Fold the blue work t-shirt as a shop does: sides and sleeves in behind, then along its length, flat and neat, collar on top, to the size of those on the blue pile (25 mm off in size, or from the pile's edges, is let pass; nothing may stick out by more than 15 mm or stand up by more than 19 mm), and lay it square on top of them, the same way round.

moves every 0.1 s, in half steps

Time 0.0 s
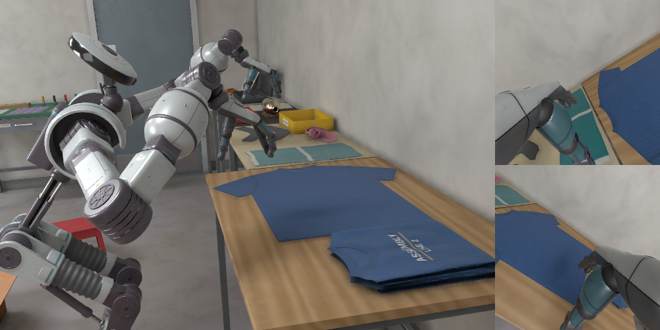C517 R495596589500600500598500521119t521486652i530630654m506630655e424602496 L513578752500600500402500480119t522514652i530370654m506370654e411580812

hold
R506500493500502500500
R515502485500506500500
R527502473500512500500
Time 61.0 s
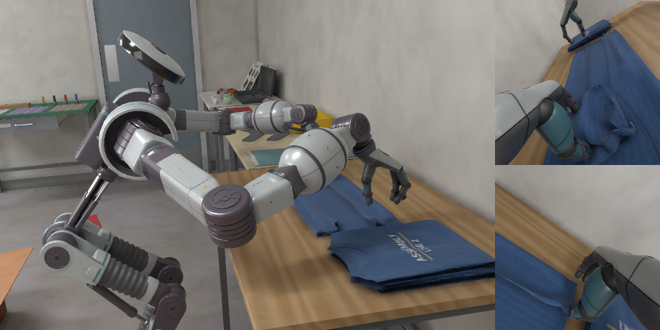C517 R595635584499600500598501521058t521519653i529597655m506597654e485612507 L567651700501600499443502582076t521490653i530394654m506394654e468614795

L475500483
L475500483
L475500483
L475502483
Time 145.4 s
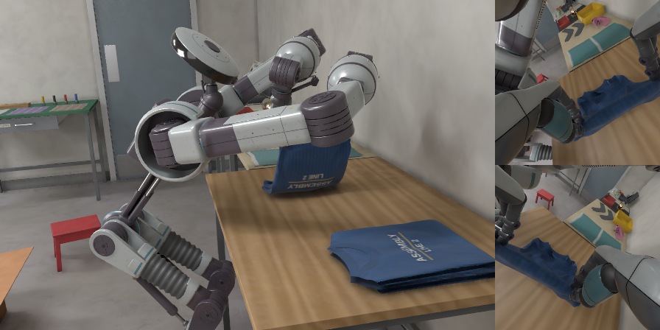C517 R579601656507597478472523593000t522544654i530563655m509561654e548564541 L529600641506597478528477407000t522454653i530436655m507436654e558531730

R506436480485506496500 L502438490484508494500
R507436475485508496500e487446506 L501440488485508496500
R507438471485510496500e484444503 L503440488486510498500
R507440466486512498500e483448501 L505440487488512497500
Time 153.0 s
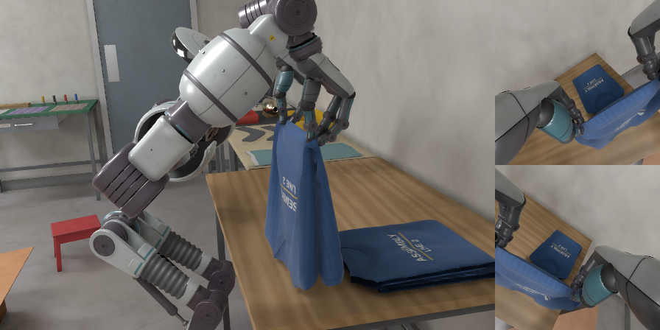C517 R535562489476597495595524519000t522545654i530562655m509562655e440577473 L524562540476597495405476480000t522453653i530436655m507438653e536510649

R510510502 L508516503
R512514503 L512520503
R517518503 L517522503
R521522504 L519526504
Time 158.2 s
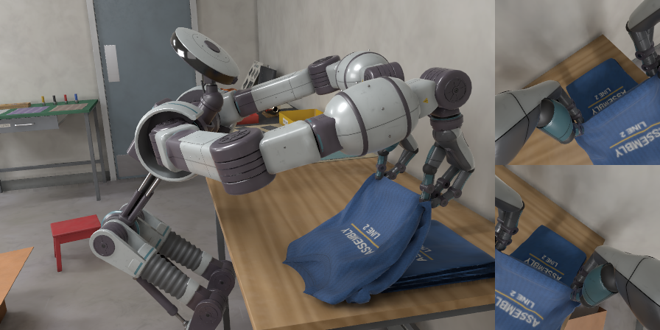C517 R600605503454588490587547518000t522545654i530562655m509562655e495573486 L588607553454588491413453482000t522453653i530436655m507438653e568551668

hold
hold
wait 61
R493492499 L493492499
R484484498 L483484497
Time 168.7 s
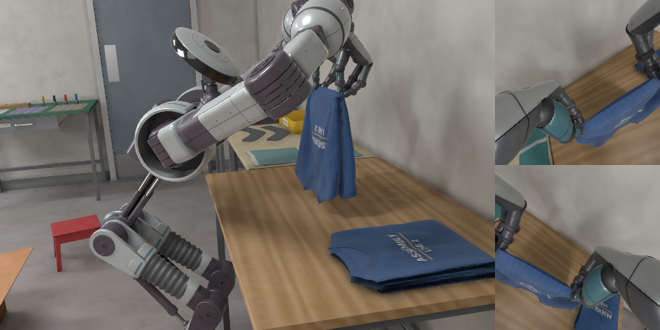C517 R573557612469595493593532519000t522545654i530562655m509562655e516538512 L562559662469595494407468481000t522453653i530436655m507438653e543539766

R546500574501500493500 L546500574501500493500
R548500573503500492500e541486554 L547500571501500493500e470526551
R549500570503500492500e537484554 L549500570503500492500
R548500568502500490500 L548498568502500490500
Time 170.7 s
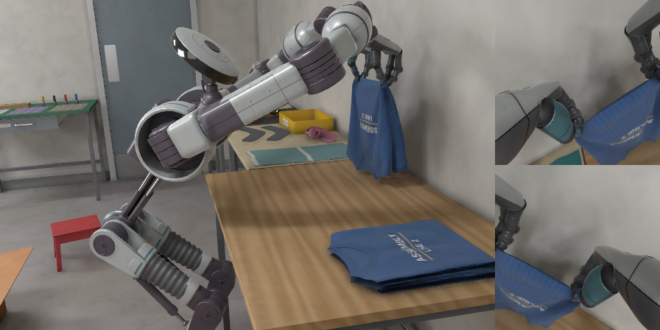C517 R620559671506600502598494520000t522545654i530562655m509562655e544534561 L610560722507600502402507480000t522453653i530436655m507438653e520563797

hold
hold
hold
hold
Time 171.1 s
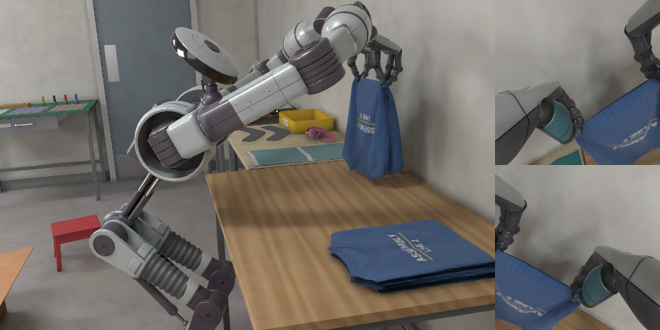C517 R620559671507600502598493520000t522545654i530562655m509562655e544534561 L609560721507600502402507480000t522453653i530436655m507438653e520563797

hold
hold
hold
hold
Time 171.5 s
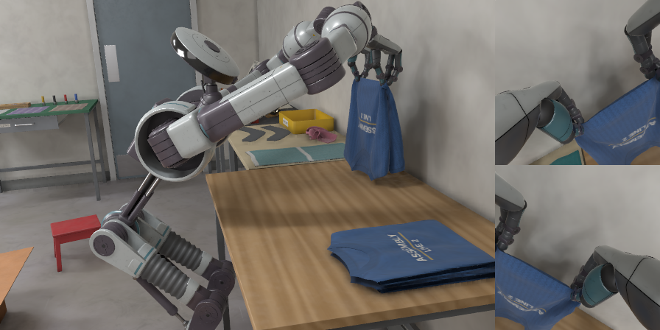C517 R620559671507600502598493521000t522545654i530562655m509562655e544534561 L609560721507600502402507480000t522453653i530436655m507438653e520563797

hold
hold
hold
hold
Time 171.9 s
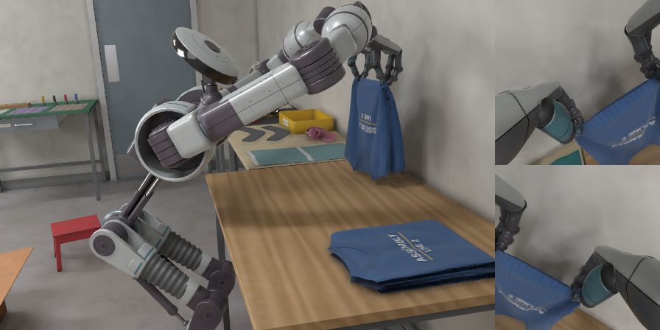C517 R620559671507600502598493521000t522545654i530562655m509562655e544534561 L609560721507600502402507480000t522453653i530436655m507438653e520563797

hold
hold
hold
hold
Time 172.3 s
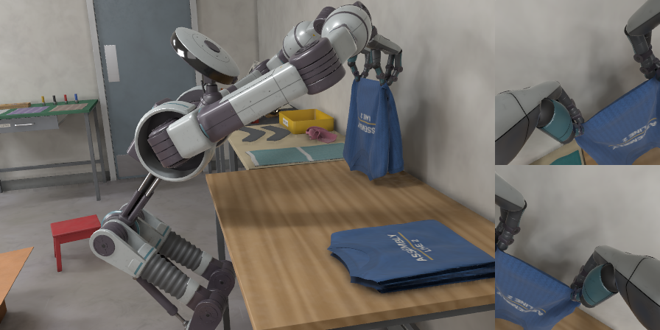C517 R620559671507600502598493521000t522545654i530562655m509562655e544534561 L609560721507600502402507480000t522453653i530436655m507438653e520563797

R500506500e497496499 L500506500
R498516501 L498514501
R497524499 L498524501
R496530500 L496528500
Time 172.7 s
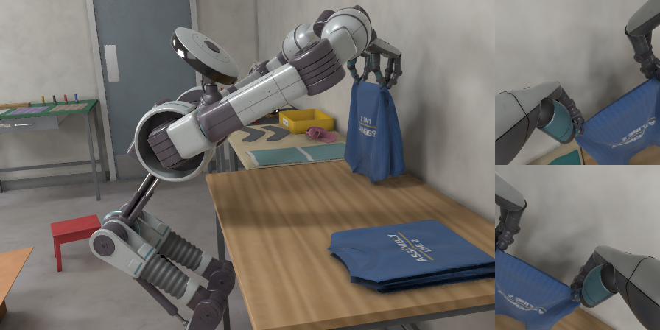C517 R620563671507600502598493521000t522545654i530562655m509562655e544534560 L609564721507600502402507480000t522453653i530436655m507438653e519564798

R493532499 L493528499
R488528497 L486524498
R476518495 L476516495
R466510493e489492481 L466506493499500498500
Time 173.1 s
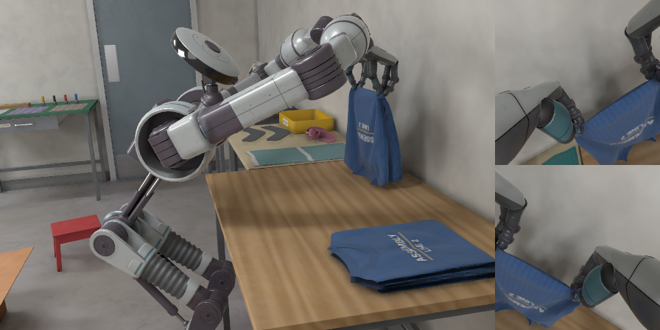C517 R616568670507600502598493521000t522545654i530562655m509562655e545537557 L605568721507600502402507480000t522453653i530436655m507438653e517566799

R454504490499500498500 L457502491
R447502489 L450500491501500497500
R448502490501500497500 L448500490e479498512
R452504491 L452502491
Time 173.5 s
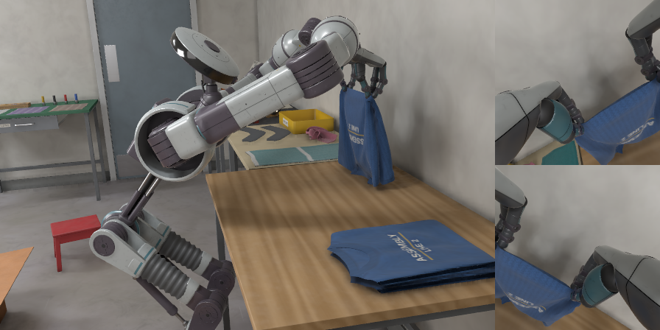C517 R606569668510600502597490520000t522545654i530562655m509562655e541535551 L595569719509600502403509480000t522453653i530436655m507438653e513567802

R455504492 L455502492500500500500
R457504491500500500500 L455502492499500498500
R455504492e496510482 L455502492
R454502490e504524485 L455504492
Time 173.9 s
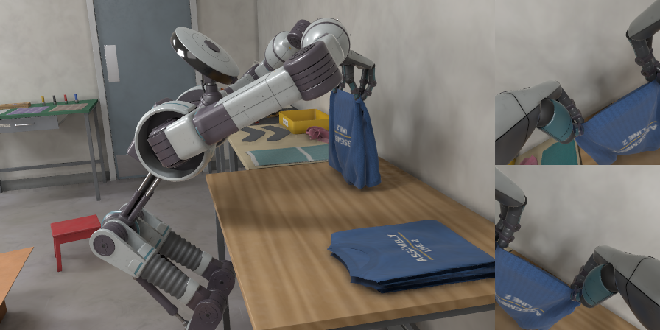C517 R596570666510599502597490520000t522545654i530562655m509561655e540535547 L585569717511599502403511480000t522453653i530436655m507438653e509568804

R457504491500500500500e503520488 L457504491
R457504491 L457504491
R457506493 L457506491
R460506494 L461506491
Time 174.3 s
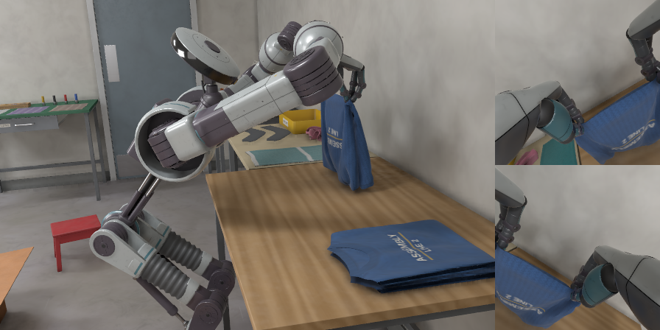C517 R587571664511599503597489520000t522545654i530562655m509561655e539538543 L576571714511599502403511480000t522453653i530436655m507438653e506569805

R467508495 L469506494
R475508493 L474508496
R482506495 L481506497
R486504498 L486502498
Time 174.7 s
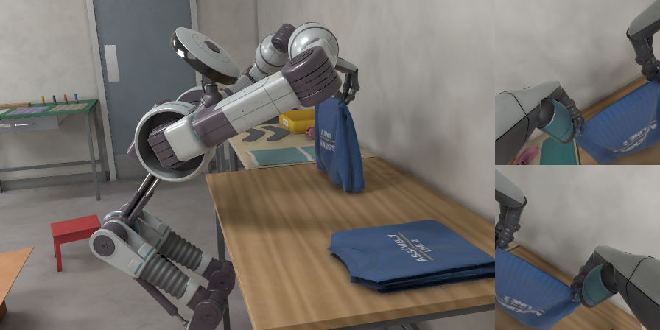C517 R582572663511599503597489520000t522545654i530562655m509561655e538538541 L571572714510599502403510480000t522453653i530436655m507438653e505569806

L493502499502500499500
L497500499
R500500500
hold
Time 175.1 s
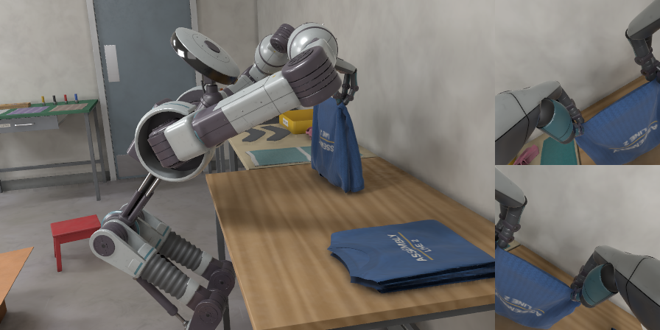C517 R581572663510599502597490520000t522545654i530562655m509561655e538538541 L570572713511599502403511480000t522453653i530436655m507438653e505569806

hold
hold
hold
hold
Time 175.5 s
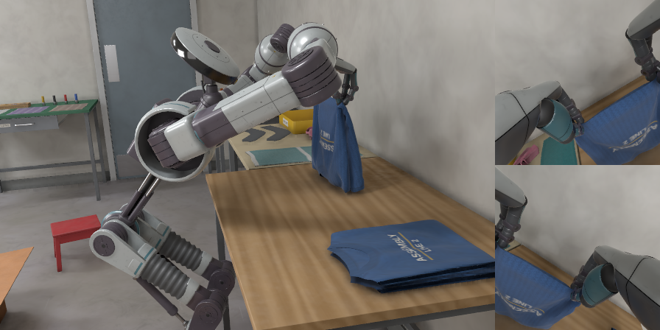C517 R581572663510599502597490520000t522545654i530562655m509561655e538538541 L570572713511599502403511480000t522453653i530436655m507438653e505569806

hold
L500500500
hold
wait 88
R500498500 L500498500
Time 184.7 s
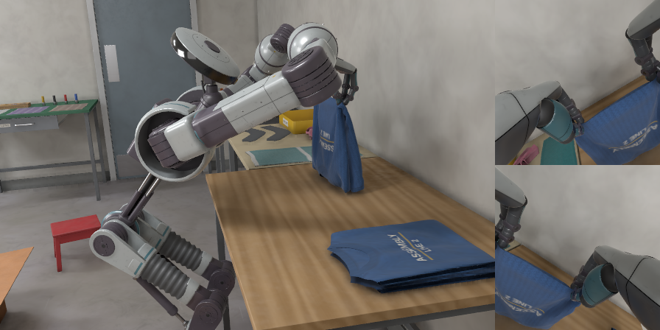C517 R581572663510599502597490520000t522545654i530562655m509561655e538538541 L570572713511599502403511480000t522453653i530436655m507438653e505569806

R504492500 L505492502
R512482501e495486504 L512482501
R519472504 L519472503
R527466506 L527468506
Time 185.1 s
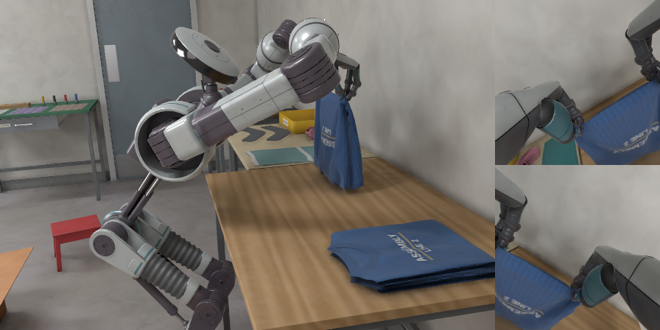C517 R584568663510599502597490520000t522545654i530562655m509561655e538536542 L573567714511599502403511480000t522453653i530436655m507438653e506568805

R536470508 L536470508
R548476509 L548476509
R561482510 L560482513
R569486513e514502527 L569488513
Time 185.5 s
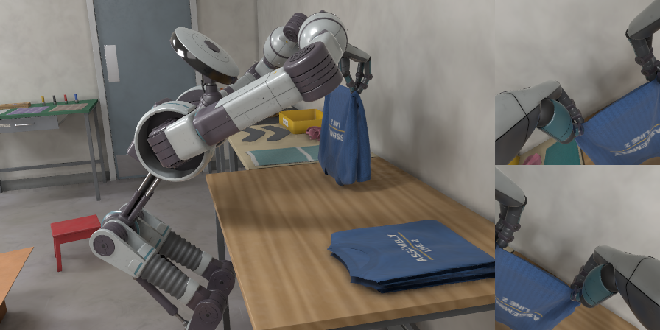C517 R595563665509600502597490520000t522545654i530562655m509561655e540536547 L584563716510599502403510480000t522453653i530436655m507438653e511566803

R575490515e514500531 L575492515
R577492516 L576494514
R577496516 L576496514
R576498514 L576498514
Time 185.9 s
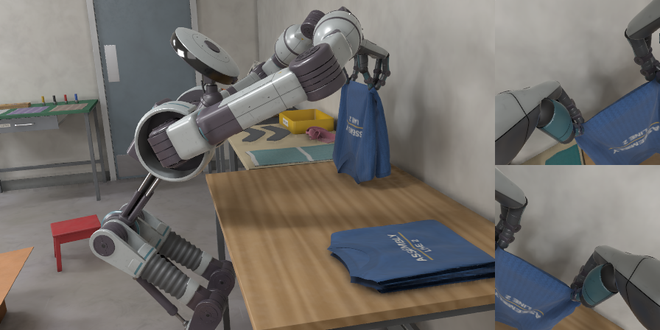C517 R611562669509600502597491521000t522545654i530562655m509561655e544537554 L601562720509600503403510480000t522453653i530436655m507438653e516566800

R574500513500500496500e517510534 L575500515
R572500514e514508531 L574500513500500496500
R567502514502500495500e514508531 L567502514
R563504514502500495500e515508533 L563504514499500494500
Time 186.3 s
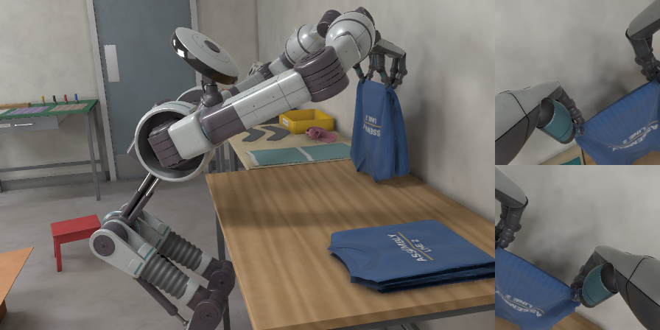C517 R627562672511599502597489521000t522545654i530562655m509561655e547539562 L616562723510599502403511480000t522453653i530436655m507438653e521566796

R555504511502500495500 L555504511
R545504508502500495500 L543504509502500495500
R533504505 L531504506
R521502504500502496500 L521502504500500496500
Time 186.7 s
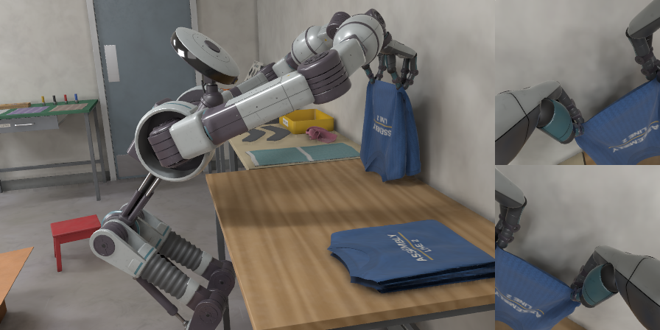C517 R636564674513599503597487520000t522545654i530562655m509561655e550541567 L625563725513599503403513480000t522453653i530436655m507438653e524566795

R508506503 L509506500
R498512501 L498512501
R493520499 L493520499
R489526496 L488526497
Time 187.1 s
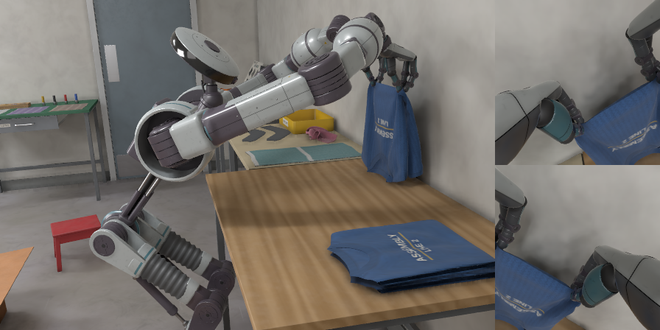C517 R635567674514599503597486520000t522545654i530562655m509561655e550543567 L625566725514599503403514480000t522453653i530436655m507438653e524568795

R482530495e499506483 L481530496
R473530494e497506477 L474528496
R462526493e493506470 L462524493
R452522491e493506470 L452522491
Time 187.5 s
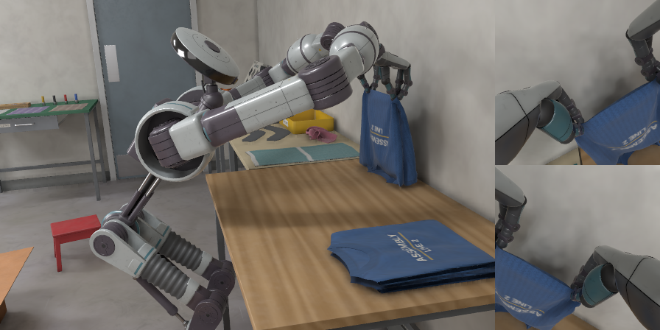C517 R629573672514599503597485520000t522545654i530562655m509561655e549545562 L618572723514599503403515480000t522453653i530436655m507438653e520570798

R449516490e491500471 L449518490
R449512490e490496472 L449512490
R449508490e489494474 L449508490
R449508490e489496474 L449508490
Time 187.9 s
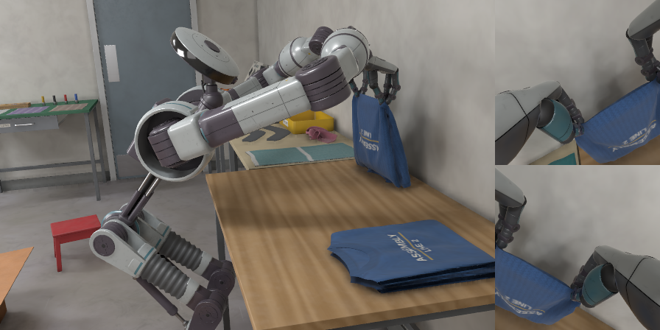C517 R618575670515599503597485519000t522545654i530562655m509561655e547544555 L608575721515599503403515480000t522453653i530436655m507438653e515572802

R448506490e489496476 L449506490
R448504490e489496474 L448504490
R449504490e488494479 L448504490
R449504490e488494479 L448504490
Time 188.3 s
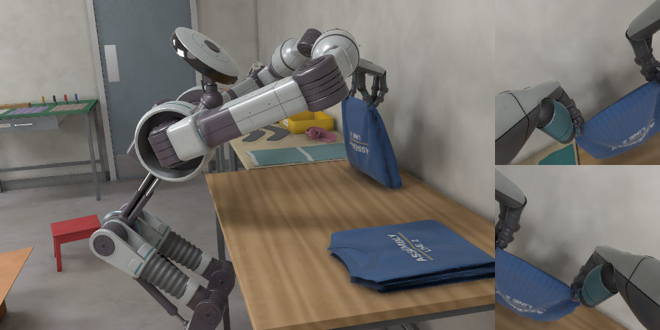C517 R607577668515599503597485520000t522545654i530562655m509561655e545543550 L596576719515599503403515480000t522453653i530436655m507438653e511573804

R449504490e490496483 L450504491
R448504490e490496483 L449504490
R449508490e489496481 L449508490
R451508489e487492482 L449508490
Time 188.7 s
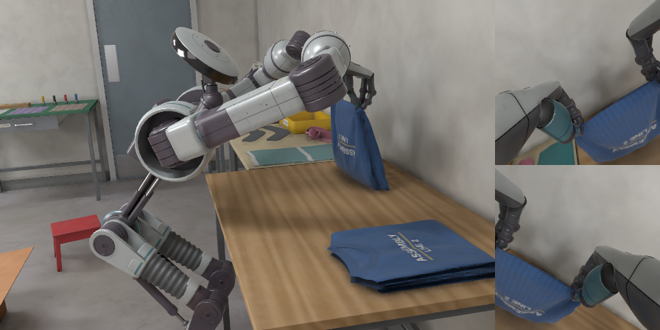C517 R596578666515599503597485519000t522545654i530562655m509561655e542542545 L585578717515599503403515480000t522453653i530436655m507438653e507573806

R452510491 L452508491
R457510493 L457510493
R464510494 L464510494
R472510495 L472510495
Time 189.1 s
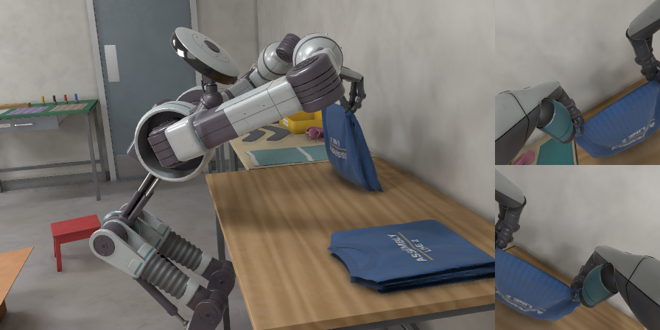C517 R587580664515599503597485519000t522545654i530562655m509561655e541542542 L577580715515599503403515480000t522453653i530436655m507438653e504574807

R478508494 L479508496
R485506496 L485506496
R491502500 L492502497
L497500499
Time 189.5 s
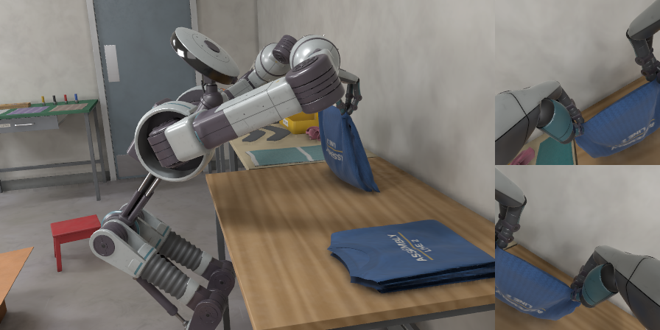C517 R584581663515599503597485520000t522545654i530562655m509561655e540542541 L574581714514599503403515480000t522453653i530436655m507438653e503574808

R500500500499498503500
hold
R500500500500500500500
hold
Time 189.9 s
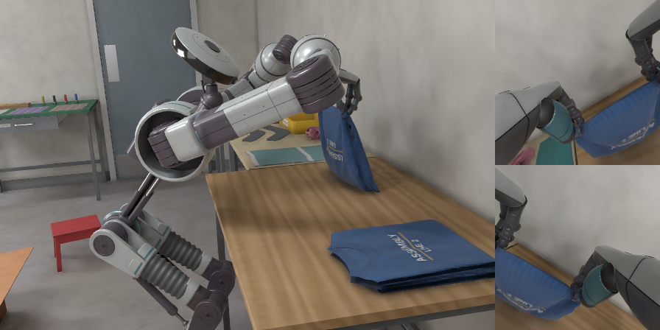C517 R585581663514599503597486520000t522545654i530562655m509561655e540543541 L574581714514599503403514480000t522453653i530436655m507438653e503574808

hold
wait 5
R501500497
L502500499
R503500497 L505500496 B499500501
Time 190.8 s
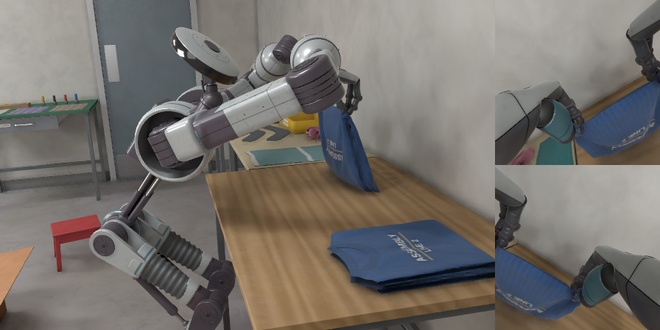C517 R585581663514599503597486520000t522545654i530562655m509561655e540543541 L574581714514599503403514480000t522453653i530436655m507438653e503574808

R505498498 L507500495 B497500502
R507498495500502500500 L507498497500502500500 B496500502
R507498495e497496497 L507498497 B496499502
R509500491e495496493 L510500493 B496499503
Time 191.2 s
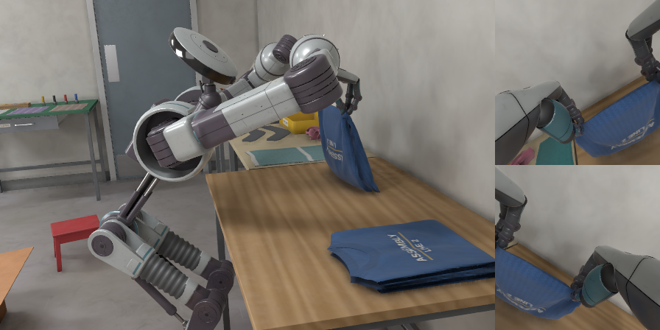C517 R584581663514599503597486520000t522545654i530562655m509561655e539543541 L574581714514599503403514480000t522453653i530436655m507438653e502574807

R513500490500502500500 L516500491 B495500504
R515500489 L517500490500502500500 B493500504
R516500491500502500500 L517500490 B493499504
R515498489 L517498490500502500500 B492499505
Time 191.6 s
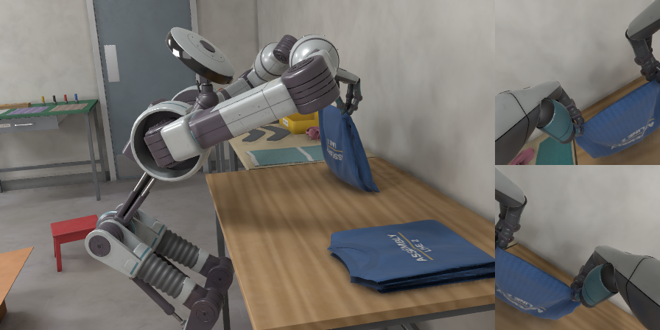C517 R585581663513599503597486520000t522545654i530562655m509561655e537543541 L574581714514599503403514480000t522453653i530436655m507438653e501573807

R517498484502502499500 L522498486500502500500e514488492 B491499505
R520500485 L524500485500502500500e515490494 B491499506
R520500485499502498500 L524498485499504498500 B490499506
R523500483499504498500 L528500485 B489499507
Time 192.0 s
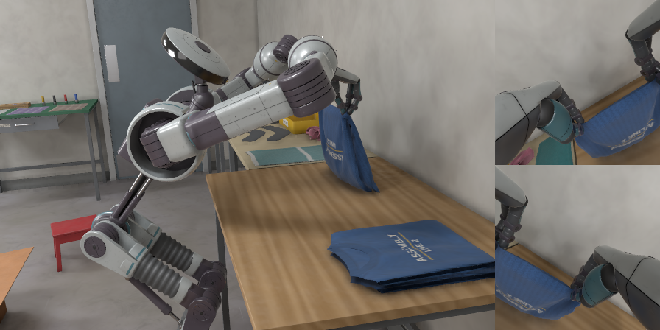C517 R585581663514599503597486520000t522545654i530562655m509561655e535544541 L574581714514599502403514480000t522453653i530436655m507438653e498571807

R525500482500504500500 L528500485500502500500 B489499507
R524498481500504500500 L529500481502504499500 B488499508
R526500480e495502489 L533500481 B487499508
R528500479500504500500e495502489 L533500481499504498500 B487499508
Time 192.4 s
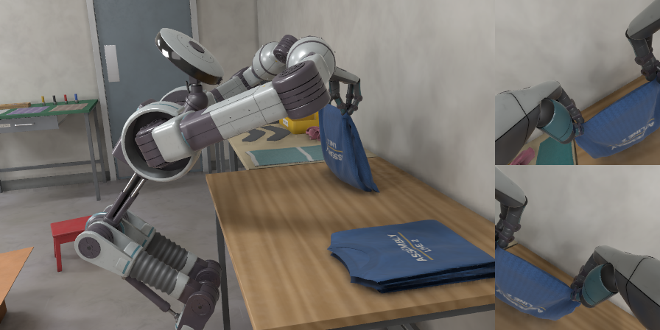C517 R585581663514599503597486520000t522545654i530562655m509561655e532546542 L574581714514599503403514480000t522453653i530436655m507438653e495570806

R528498479e495502489 L533498481499504498500 B487499508
R530500478499504498500 L535498480500504500500 B486499509
R531500477 L538500477500504500500 B485499509
R531500475500504500500 L538500477 B485499510
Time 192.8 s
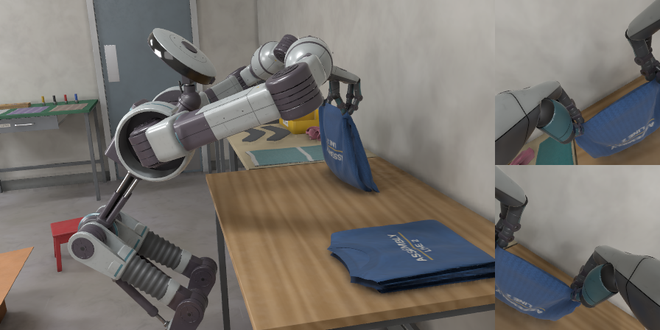C517 R585581663514599502597486520000t522545654i530562655m509561655e528547543 L574581714513599503403514480000t522453653i530436655m507438653e491569804

R531498475502504499500 L538500477499504498500 B485498510
R533498475502504499500 L540500476 B484498510
R534500474500504500500 L541500475500504500500 B483498510
R534500474499504498500e496500491 L541498475500506500500e528490479 B483499510
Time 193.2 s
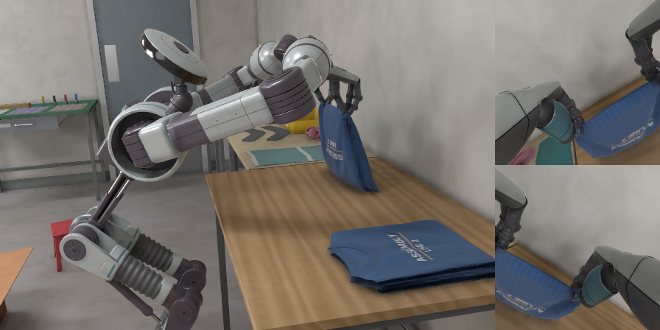C517 R585581663513599503597486520000t522545654i530562655m509561655e523549544 L574581714513599503403513480000t522453653i530436655m507438653e487568802

R534498474499504498500 L542498477 B483499511
R534498474500506500500 L542498477499504498500 B483499511
R536500473 L543500474501504497500 B483498511
R538500472499504498500 L544500472501504497500 B483498511
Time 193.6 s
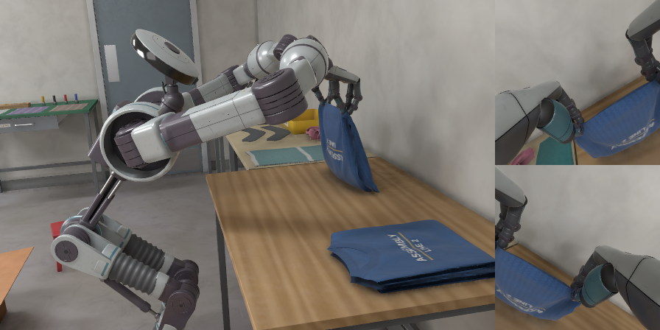C517 R585581663513599503597486520000t522545654i530562655m509561655e519550546 L574581714514599503403514480000t522453653i530436655m507438653e482567800

R537498470501504497500 L544500472499504498500 B483498511
R536498473502506499500 L543500474500506500500 B483498511
R536500473e497502493 L544500476 B482499511
R536500473500504500500e497498493 L544500476499504498500e528494474 B482499511
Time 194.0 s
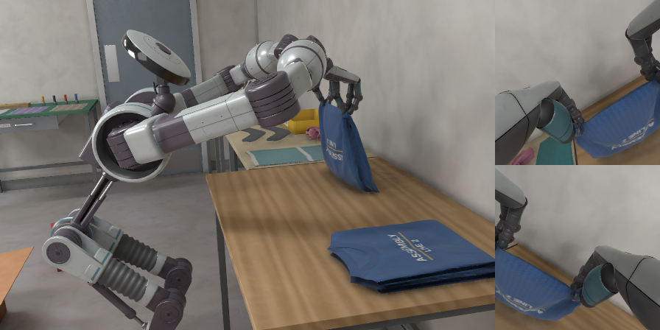C517 R585581663513599503597486520000t522545654i530562655m509561655e514551547 L574581714513599503403513480000t522453653i530436655m507438653e477566797

R536498473499504498500 L543498474499504498500e527490477 B482498511
R536498473499506498500 L543496474499506498500 B483498511
R537502470 L544500472 B483498511
R538500472500504500500 L545502473499504498500 B483498510
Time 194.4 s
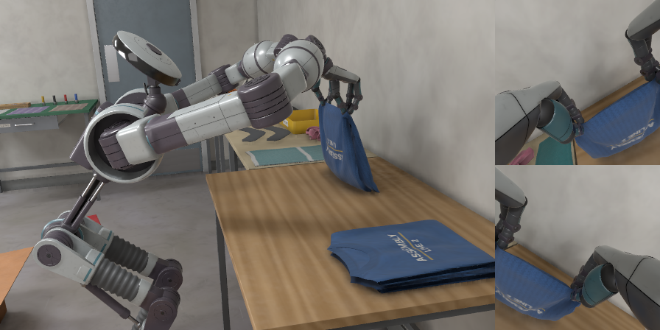C517 R585581663514599503597486520000t522545654i530562655m509561655e510552549 L574581714513599503403514480000t522453653i530436655m507438653e472565793

R536500473500504500500 L544500476501504497500 B483499510
R533498475501504497500 L540498476502504499500 B483499511
R533498475501504497500e498498495 L540498476500504500500 B483499511
R533500475500506500500 L540500476499504498500 B484498510
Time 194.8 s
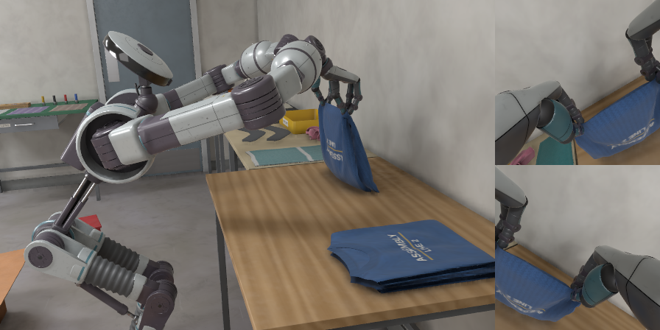C517 R585581663514599503597486520000t522545654i530562655m509561655e506554551 L574581714513599503403514480000t522453653i530436655m507438653e467564789

R533498475 L540500476499504498500 B485498510
R533502475500504500500 L540502478500504500500 B485498510
R533500476 L540500478499504498500 B485499509
R531500477499504498500 L537500479499504498500 B485499509
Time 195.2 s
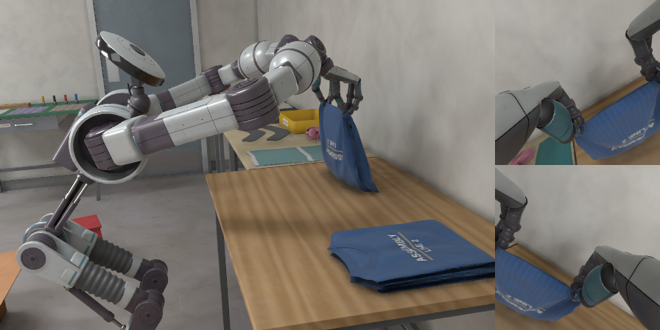C517 R585581663513599503597486520000t522545654i530562655m509561655e502554553 L575581714513599503403514480000t522453653i530436655m507438653e462564785

R528498479501504497500 L534498478499504498500 B486499509
R528498479502504499500 L533498481501504497500 B486499509
R528500479500504500500 L533500481502504499500 B487499508
R526502480e497494497 L531500482 B487499508
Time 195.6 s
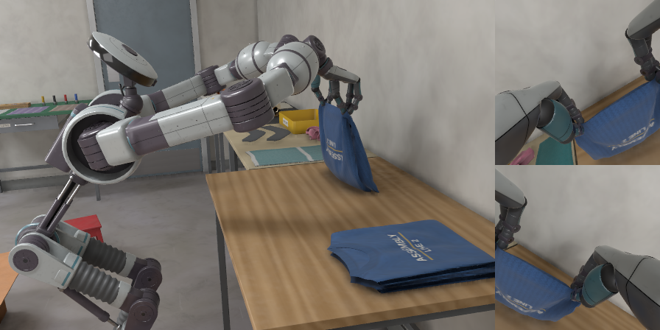C517 R585581663514599503597486520000t522545654i530562655m509561655e498556556 L574581714513599503403514480000t522453653i530436655m507438653e458564781

R524500481499504498500e499498498 L531500482499502498500 B488499507
R522498481e502504499 L528500483499504498500 B489499507
R523498483 L526496484 B490499507
R521502484500502500500 L525502487500502500500 B490499506
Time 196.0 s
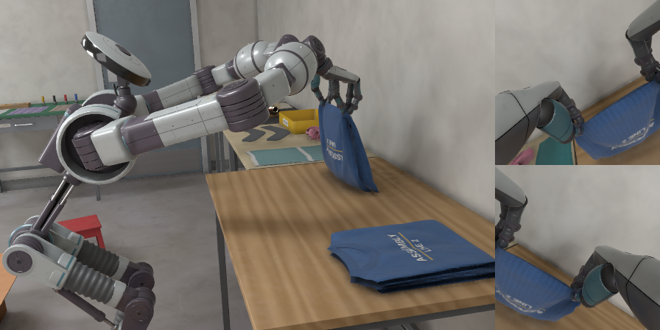C517 R585581663514599503597486520000t522545654i530562655m509561655e496556557 L574581714514599503403514480000t522453653i530436655m507438653e455563778

R520500487 L525502487 B491499506
R518498487500504500500 L522500486502502499500 B491499505
R517498488 L519498489 B492499505
R513498490 L517498490499502498500 B493499504
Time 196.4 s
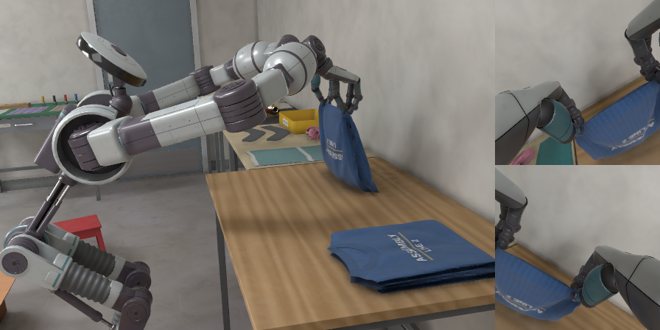C517 R585581663514599503597486520000t522545654i530562655m509561655e493556559 L574581714514599503403514480000t522453653i530436655m507438653e452563774

R513498490 L516500491 B494500504
R512500492500502500500 L514502492500502500500 B494500504
R510502493 L513500494 B495500503
R507500495 L508498494 B496499502
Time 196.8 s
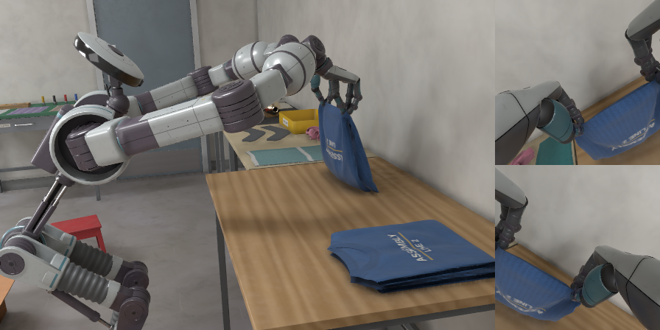C517 R585581663513599503597486520000t522545654i530562655m509561655e492557560 L574581714514599503403514480000t522453653i530436655m507438653e451563772

R506498493 L507500495 B497499502
R506500493 L505500498
Re497492497 L504500498 B499500501
L503500501500502500500
